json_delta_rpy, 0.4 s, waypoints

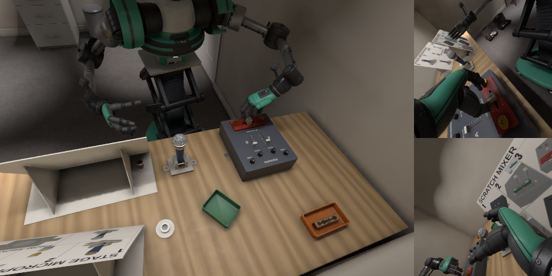R 393 -299 213, 45 88 16, 89 -46 0, 96, tips 15 -12 123, 21 106 124, 4 106 125, -13 107 122, -28 104 102. L 505 145 132, -1 -4 -100, 27 96 -4, 37, tips 15 -21 124, 24 -73 125, 6 -73 126, -10 -39 64, -21 -39 59. Base. Camera 978 -385 744, -54 37 -76, 48 87 8

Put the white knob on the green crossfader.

{"right": {"position": {"x": -0.3, "y": 0.0, "z": -0.2}}, "left": {"position": {"x": 0.0, "y": 0.0, "z": 60.0}, "rotation": {"roll": -6.8, "pitch": -15.8, "yaw": 18.0}, "grip": 0.63, "thumb": {"thumb_x": 0.0, "thumb_y": 12.0, "thumb_z": 0.0}, "index": {"index_x": 0.0, "index_y": -11.0, "index_z": 0.0}, "middle": {"middle_x": 0.0, "middle_y": -12.0, "middle_z": 0.0}, "ring": {"ring_x": 0.0, "ring_y": -0.6, "ring_z": 1.0}, "little": {"little_x": 0.3, "little_y": 0.0, "little_z": 0.2}}, "base": {"forward": -0.1, "left": 0.0, "turn_left": 0.1}}
